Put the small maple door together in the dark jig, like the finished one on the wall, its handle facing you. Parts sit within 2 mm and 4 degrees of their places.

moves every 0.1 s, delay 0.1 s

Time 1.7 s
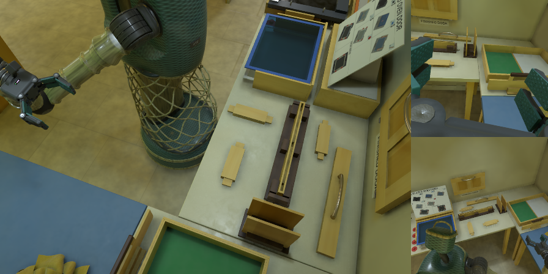C558 R398658373587524457453516413112e318748451

hold
R501498501
R501494501e500495500
R500489500e500489500
R500484500e500484501
R501480501e500480500
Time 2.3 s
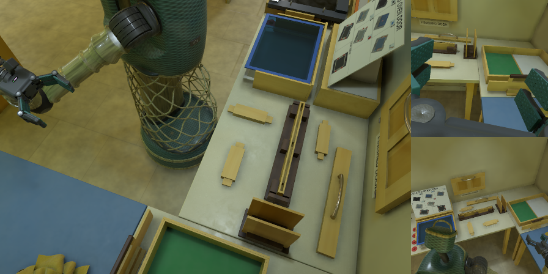C558 R398654373587524457453516413112e318744451

R501476501e500477498
R501473501e499475496
R501475500e499477497
R500480500e500481500
R500482500e501482501
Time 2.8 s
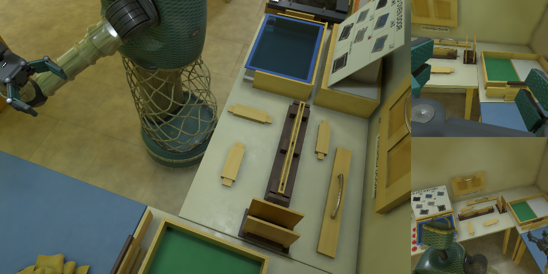C558 R398641373587524457453516413112e317731450

R500480501e500480501
R501479501e500480501
R501479501e500479500
R501480500e500480500
R501479500e500480500
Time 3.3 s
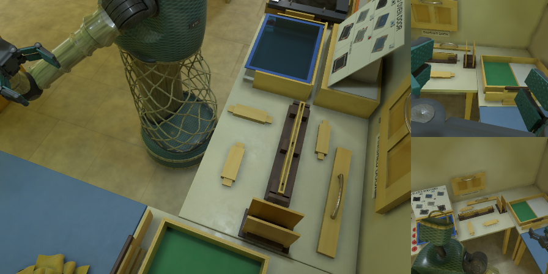C558 R398630373587524457453516413112e317720450

R500478501e500479500
R500479501e500480501
R501480501e500481501
R501480500e500480500
R501480500e500480500
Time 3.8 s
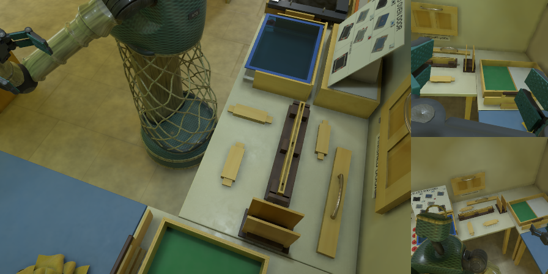C558 R398619373587524457453516413112e317709450

R501479501e500480500
R501479501e500480500
R500480501e500481501
R500480501e500481501
R500481501e500481501
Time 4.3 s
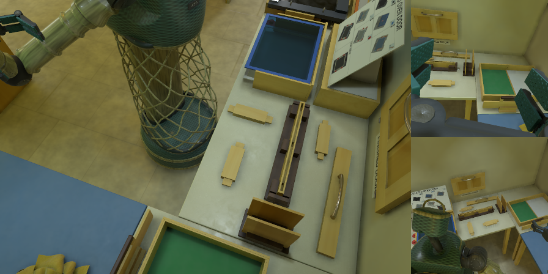C558 R398608373587524457453516413112e317698450

R501484500e501483502
R501489500e501487504
R501493501
hold
hold
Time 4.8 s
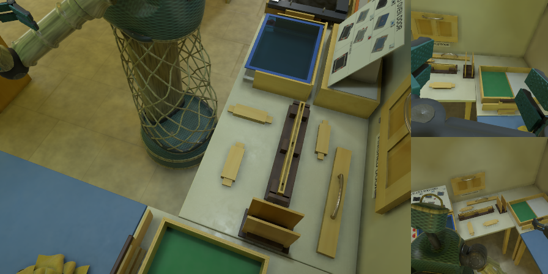C558 R398604373587524457453516413112e318693451

hold
hold
hold
hold
R502500499
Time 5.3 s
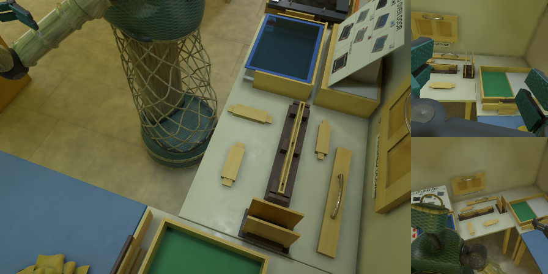C558 R398603373587524457453516413112e318693451

R504499499499500501500
R506499498499499502500
R509499497499499502500
R511499496499499503500
R513499495498499503500e497489494
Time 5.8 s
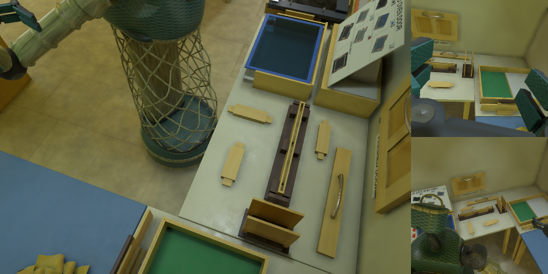C558 R401603371587526458454513412112e317690448

R516499494497499504500e497488493
R518500494497498505500e497487491
R521500493497498505500e497485489
R523501492497498505500e497484488
R525502492496497506500e498483486
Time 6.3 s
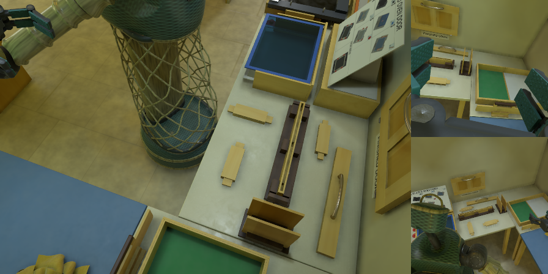C558 R411604367586531459456504410112e315683443

R527503492495497507500e498481485
R530503492495497507500e498479484
R531504492495496507500e500478482
R533506492495495508500e500477481
R536509492495495508500e501476480
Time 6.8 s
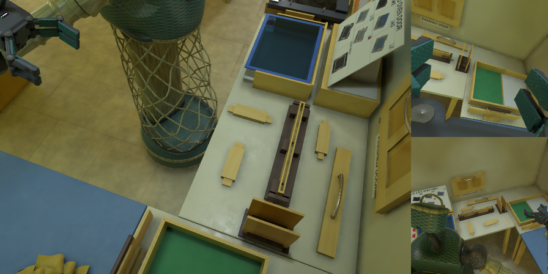C558 R427606362584540462463490408112e315671434

R538510494494495508500e503476479
R540512495493494509500e504475478
R541514496493494509500e507473477
R542516497493493509500e507474477
R543518499493492510500e510472474
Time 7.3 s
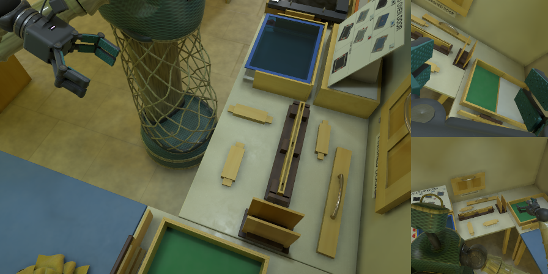C558 R449613359581549467477474406112e317658422

R545521500493492510500e510471474
R545523502493491509500
R545527504492490510500
R545529507492490510500
R545531509492489509500
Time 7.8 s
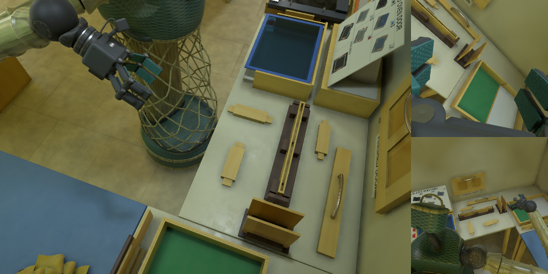C558 R473627360576560473500459409112e325643407

R544534512492488509500
R543537515493487509500
R542539518492486510500
R539539519492486509500
R537538520492486509500
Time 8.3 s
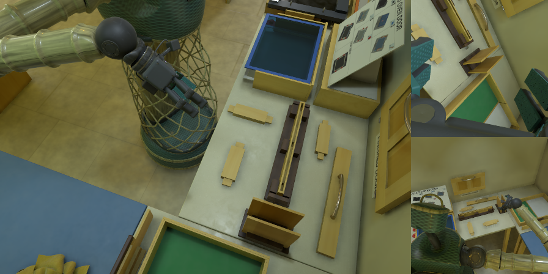C558 R496647368570569482530448420112e339630392

R533536521490485509500
R531534521489484510500
R528531519489483510500
R527529519488483510500
R526529519487483510500
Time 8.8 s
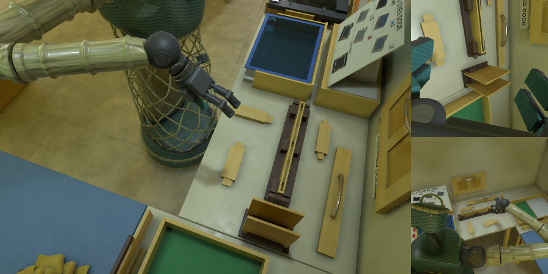C558 R512666378561578486561443445112e357620378

R524529519488483509500
R522528520488482509500
R520528521488482509500
R520529522489482508500
R519528522489482508500
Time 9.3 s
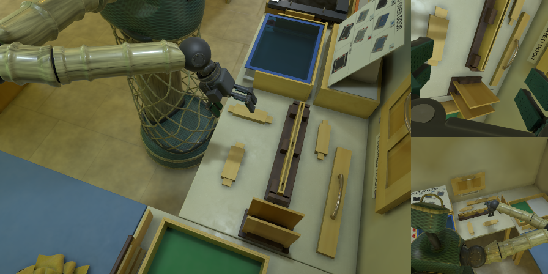C558 R524682388552584487583447482112e380612368

R517527522489482508500
R515527523490482507500
R514527523490482507500
R512527523490482507500e539498491
R512526523491482506500
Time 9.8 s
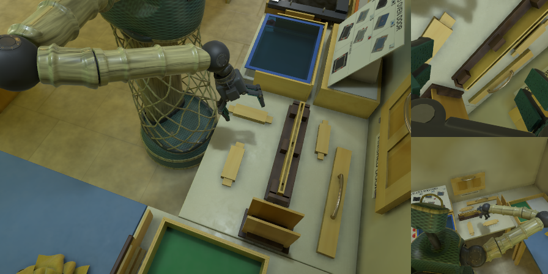C558 R532697400544589486589459522112e402609362

R511525523492483505500
R509523522492484505500
R508523522492483505500
R507522522493483505500
R506521522493484505500
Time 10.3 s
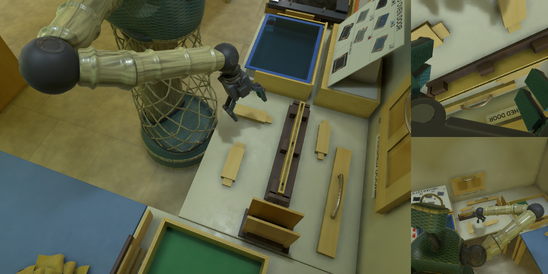C558 R537710412540591486579473554112e423608360

R506520521493485504500
R505519520494486504500
R504517520494486503500
R503516519495487503500e527504502
R502516517495488503500e525505502
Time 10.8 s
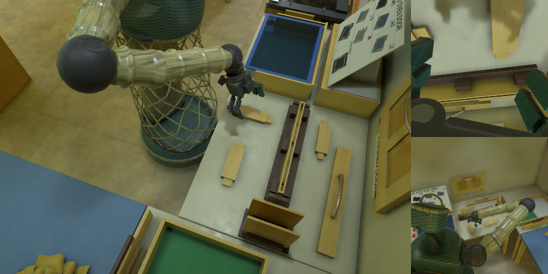C558 R540720423537592486563486576112e440609361

R502514516495488503500e525502503
R502513516496489502500e522502503
R501512515497490502500e519504503
R500511513497491502500
R500509511497492502500
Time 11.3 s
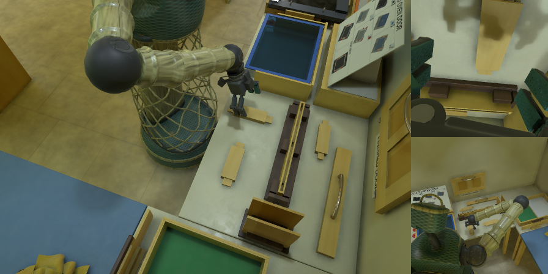C558 R540727431536592486547495588112e452610363

R501508510497493501500
R501507509498493501500
R500506508498494501500
R500505506498496501500
R500504505499497501500
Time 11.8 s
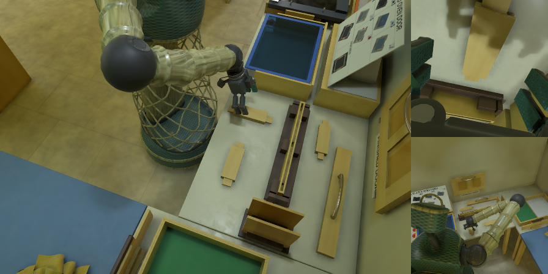C558 R541731435536592486537500593112e459611364

R500502504
R500501503500499500500
hold
hold
hold
R501501499500500500473
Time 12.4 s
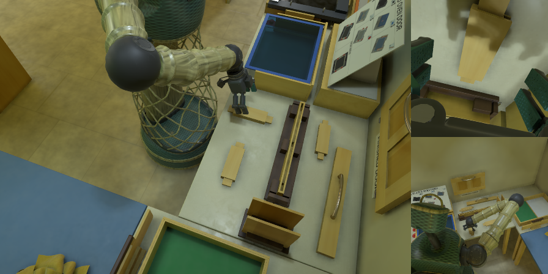C558 R541732436536592487535500594112e460611365

R503504498
R505508497
R507512496499500500500e505512500
R508516496
R508517496
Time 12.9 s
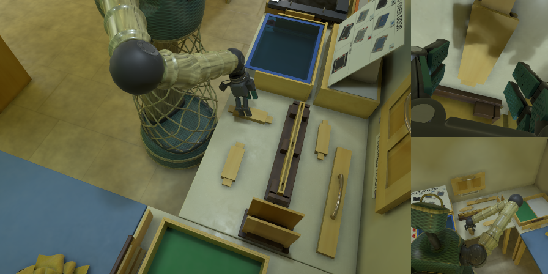C558 R544737434536592486535501594085e463615365

R507517497
R506515498
R504511499
R503507499
hold
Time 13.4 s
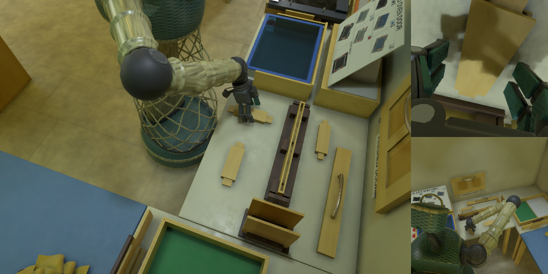C558 R546744433536592486535501594085e466620365

hold
R500499500500500500460
R500500500500500500460
R500500500500500500460
R500500500500500500460
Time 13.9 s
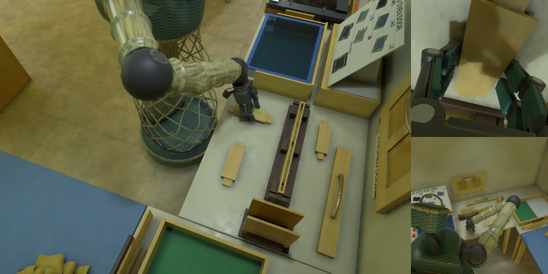C558 R546744433536592486535501594055e466620365

R500500500500500500490
R500500501500500500490
R500500501500500500490
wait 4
R500496500
R500491500e496494499
R501485500502502501500e494490499
R502480501504505502500e495484500
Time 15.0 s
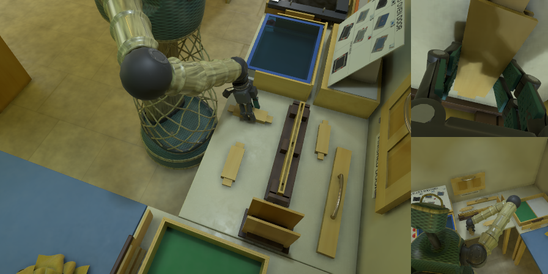C558 R546742433536592486535500594055e464618365

R505477501508510504500e497481502
R508477501512516507500e496482501
R510480501515522509500
R513483501516526509500
R516484501515529509500
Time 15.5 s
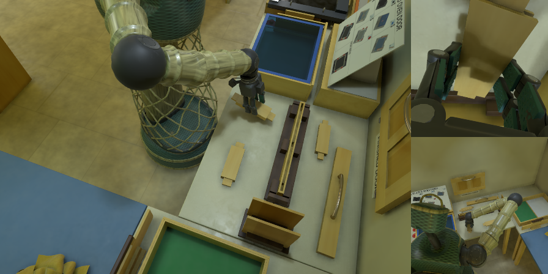C558 R550731433523597497561488579055e463610366

R518484501514531508500e505502502
R521483501512532507500e505504501
R522483500510533506500e507503502
R523483500508533505500e507500502
R523483501506533503500
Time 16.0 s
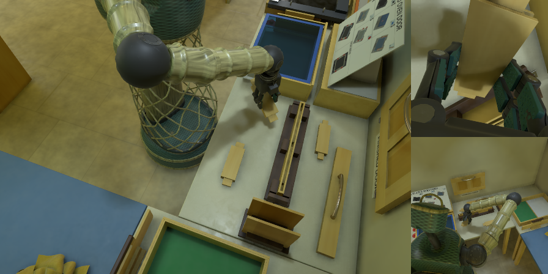C558 R560722433511599510595486527055e467610367

R524483501505534501500
R524483501505534498500
R523485500504534496500
R522486500504534495500
R521487501504534492500e501496501
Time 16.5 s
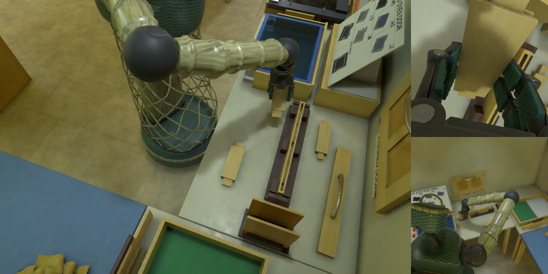C558 R573714434520598510592485463055e471607369

R520487500504534490500e498500499
R519488500505532488500e497505498
R517490500505532486500e497512497
R515492501505531483500e495520495
R514492501506529481500e492531493
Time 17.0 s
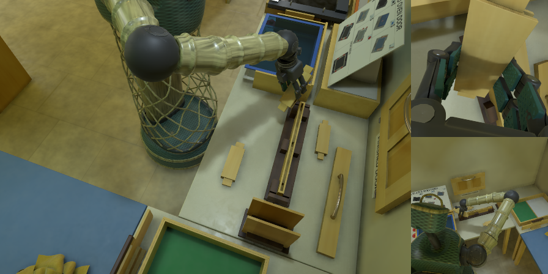C558 R584708434543590499549476416055e470611368

R512493500506527479500e490542492
R510495500507526477500e488553492
R508495500508524475500
R507496500508522474500
R506498500507519473500
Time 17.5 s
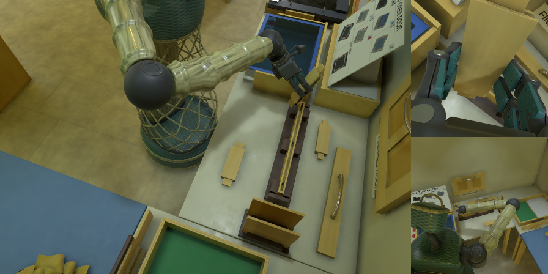C558 R590704433571568482494480402055e464637364

R504501501506516474500
R503504501505512478500
R502506501504508483500
R500507501502505490500
R500505501
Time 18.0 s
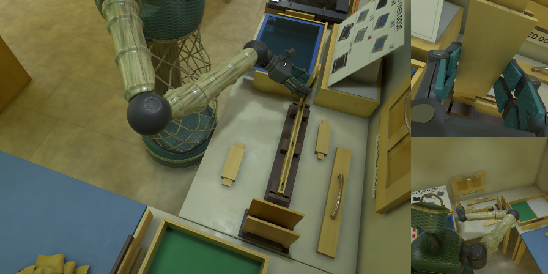C558 R592705433586540469467499406055e460662367

R500503500500501499500
hold
hold
hold
R500501500
